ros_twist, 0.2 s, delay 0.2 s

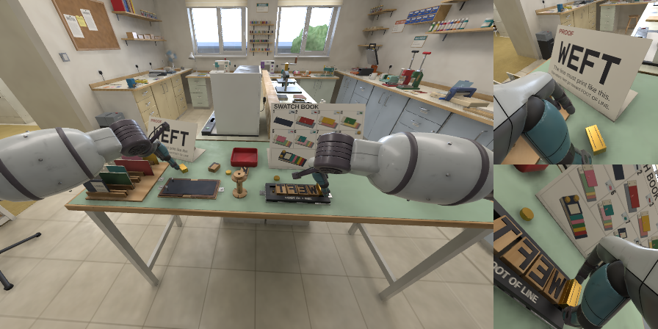R 653 -345 53, -5 -39 -92, 99 -17 1, 28, tips 21 24 153, 22 89 155, 9 56 78. L 864 247 66, 24 -35 -91, -82 -57 0, 49, tips 21 -10 153, 21 -105 155, 9 -54 93. Camera 238 -11 477, 80 -10 -59, -12 -99 0

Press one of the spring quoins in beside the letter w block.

right_twist: {linear: {x: 0.003, y: 0.015, z: -0.015}, angular: {x: 0.00, y: 0.00, z: 0.00}}
right_gripper: {position: 0.013}
right_thumb: {thumb_x: 0.000, thumb_y: 0.000, thumb_z: 0.000}
right_index: {index_x: 0.000, index_y: 0.000, index_z: 0.000}
right_middle: {middle_x: 0.000, middle_y: 0.000, middle_z: 0.000}
left_twist: {linear: {x: 0.000, y: 0.000, z: 0.000}, angular: {x: 0.00, y: 0.00, z: 0.00}}
left_gripper: {position: 0.049}
left_thumb: {thumb_x: 0.000, thumb_y: 0.000, thumb_z: 0.000}
left_index: {index_x: 0.000, index_y: 0.000, index_z: 0.000}
left_middle: {middle_x: 0.000, middle_y: 0.000, middle_z: 0.000}
